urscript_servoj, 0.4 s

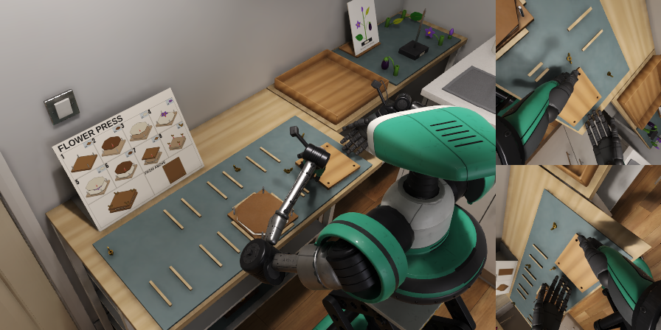R joints -15 57 26 124 89 -73 107, 424 -266 124, 26 93 -27, 35 -34 -87, 30, tips 55 104 75, 27 143 97, 4 154 102, -17 142 101, -40 123 85. L joints 53 15 -61 113 41 -75 160, 430 -173 125, 13 -95 -27, -38 -30 87, 30, tips 56 -104 74, 27 -143 97, 4 -153 102, -18 -145 97, -40 -123 85. Torso joints 254. Base. Camera -199 753 1173, 51 -48 -71, -68 -73 0
servoj([-0.2548, 0.9868, 0.4578, 2.1667, 1.5504, -1.2700, 1.8605]) # right
rq_move(176) # right
set_thumb([0.055, 0.104, 0.075]) # right
set_index([0.027, 0.143, 0.097]) # right
set_middle([0.004, 0.154, 0.102]) # right
set_ring([-0.017, 0.142, 0.101]) # right
set_little([-0.040, 0.123, 0.085]) # right
servoj([0.9311, 0.2630, -1.0635, 1.9649, 0.7192, -1.3159, 2.7853]) # left
rq_move(176) # left
set_thumb([0.056, -0.104, 0.074]) # left
set_index([0.027, -0.143, 0.097]) # left
set_middle([0.004, -0.153, 0.102]) # left
set_ring([-0.018, -0.145, 0.097]) # left
set_little([-0.040, -0.123, 0.085]) # left
set_torso([0.254])
set_base([0.000, 0.000, 0.0000])

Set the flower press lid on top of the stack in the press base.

servoj([-0.2639, 0.9778, 0.4310, 2.1755, 1.5245, -1.2458, 1.8617]) # right
rq_move(177) # right
set_thumb([0.056, 0.104, 0.075]) # right
set_ring([-0.018, 0.145, 0.097]) # right
servoj([0.8891, 0.2352, -1.0592, 1.9470, 0.6759, -1.3143, 2.7676]) # left
set_base([0.000, 0.000, 0.0001])
